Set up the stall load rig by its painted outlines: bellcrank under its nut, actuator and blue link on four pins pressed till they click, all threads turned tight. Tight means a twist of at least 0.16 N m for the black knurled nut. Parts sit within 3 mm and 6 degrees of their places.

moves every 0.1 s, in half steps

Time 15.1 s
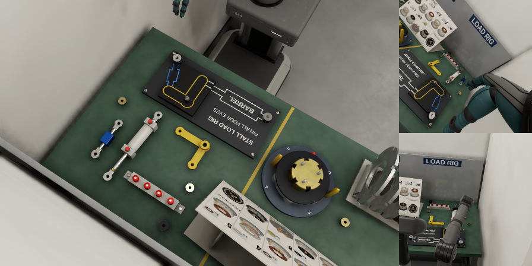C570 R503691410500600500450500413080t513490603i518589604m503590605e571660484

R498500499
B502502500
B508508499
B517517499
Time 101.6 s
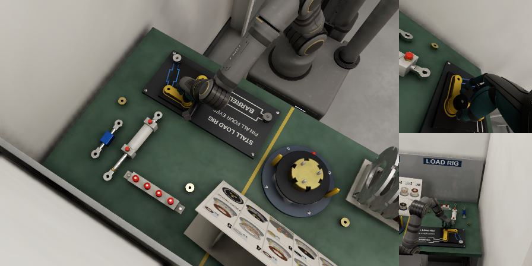C570 R502751369500600500446500584016t501519605i524560605m505537559e566665397

Rt493509500i507492500
Rt504512500i498488498
Rt512516499i492484496
Rt513517498i491484495
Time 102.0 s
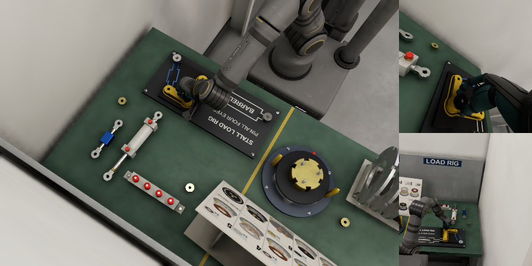C570 R502751369500600500446500584005t499526605i527551605m505537559e566665397

Rt514511499i492488496
Rt514511498i492488495
Rt515512497
Rt516513496i493487494
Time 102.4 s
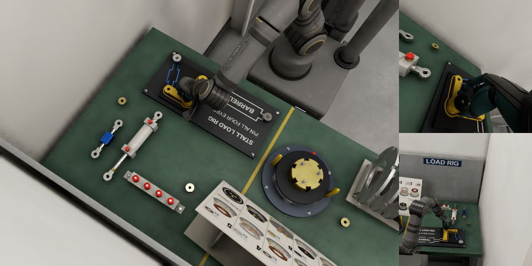C570 R502751369500600500445500584007t500525604i524552605m505537559e566665397

Rt517514496i493487494
Rt516515495i493486494
Rt516516495
Rt517517495i496485494
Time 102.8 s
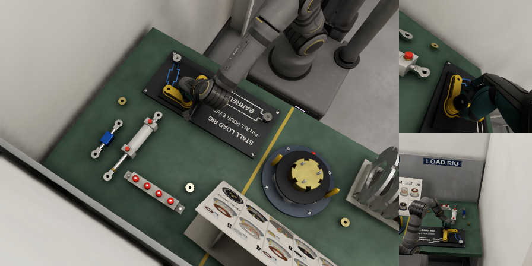C570 R502752369500600500445500584010t502523604i517555605m505537559e566665397

hold
Rt511496501i496504500
Rt511494501i497507500
Rt508494501i499506500
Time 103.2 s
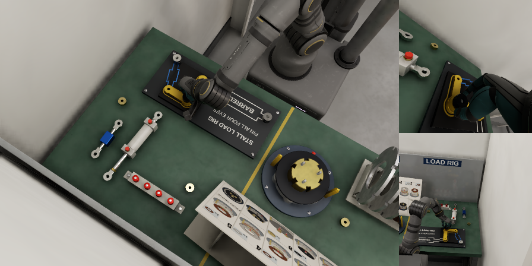C570 R502751369500600500445500584018t512518605i512561605m505537559e566665397

Rt497498500i506502500
Rt488503500i513497500
Rt484507500i515493500
Rt489509500i510492500
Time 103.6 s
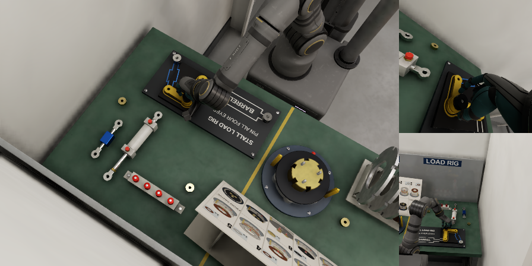C570 R502751369500600500446500584014t499520605i527557606m505537559e566665397

Rt499511500i502490499
Rt509515499i494486496
Rt513517498i490484495
Rt515511499i492488496
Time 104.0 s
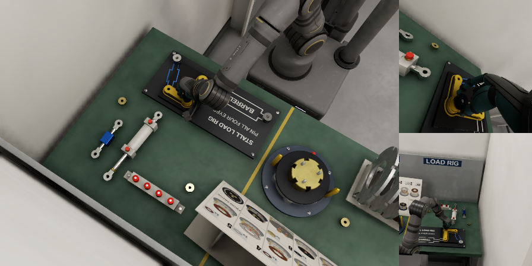C570 R502751369500600500445500584005t499527605i526551605m505537559e566665397

Rt515511499
Rt515512498i493488495
Rt516513497i493488494
Rt516514496i492487494
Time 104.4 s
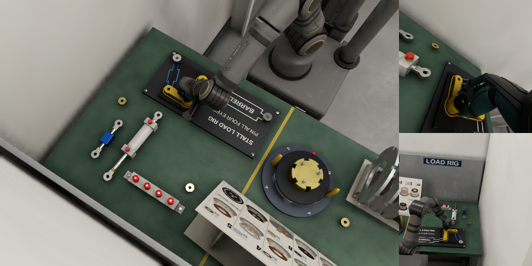C570 R502751369500600500445500584008t501525605i523553605m505537559e566665397

Rt516515495
Rt516516495i494486494
Rt517517495
Ri497484495
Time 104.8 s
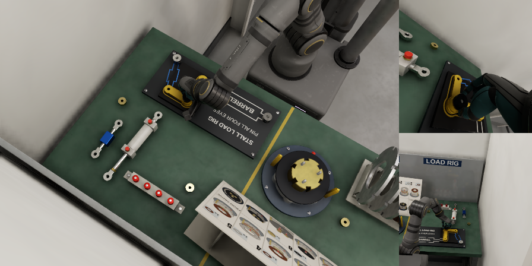C570 R502752369500600500445500584010t503523604i515556605m505537559e566665397

Rt511514496i499486496
Rt511504499i499496499
Rt511495501i499505500
Rt510494501i498506500
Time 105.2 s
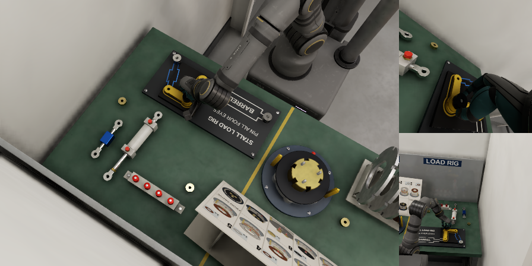C570 R502751369500600500445500584016t510519604i513559605m505537559e566665397

hold
Rt502498500i500502500
Rt499499500
Rt499500500
Rm500500501
Rm500499504
hold
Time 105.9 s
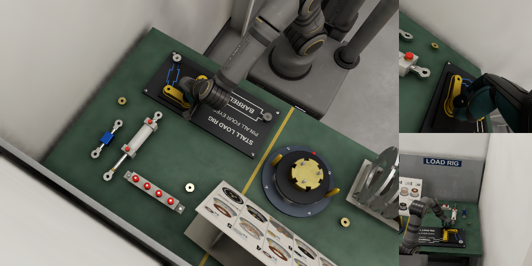C570 R502751369500600500446500584020t513517605i512562605m505537560e566665397

R500496500t500497500i501503500
R500480500t500493500i501506500
R500460500i500506500
R498444499
